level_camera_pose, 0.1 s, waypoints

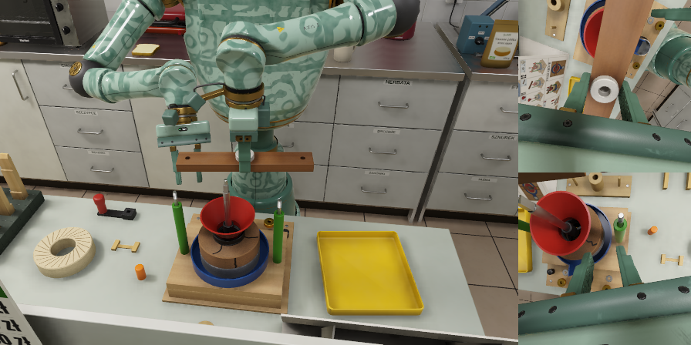R -155 549 682, 9 86 -50, -99 0 -17, 33. L -28 449 616, -1 100 -1, -1 1 100, 40. Base. Camera 790, 0 62 79, 100 0 0
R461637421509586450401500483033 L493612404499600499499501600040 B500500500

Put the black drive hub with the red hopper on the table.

R480643414508579440401500486033 L518618403499600499469501595030
